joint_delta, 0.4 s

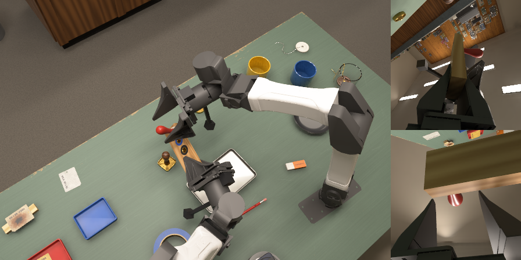R joints 29 16 98 0 36 -16, 426 52 199, 7 97 -24, -99 9 7, 75. L joints 71 4 146 -62 151 -45, 329 31 156, 99 -17 1, 11 72 69, 18. Camera 50 205 982, 37 -26 -89, -53 -85 2

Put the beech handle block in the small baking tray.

R486485507511493488500 L500500500500500500490
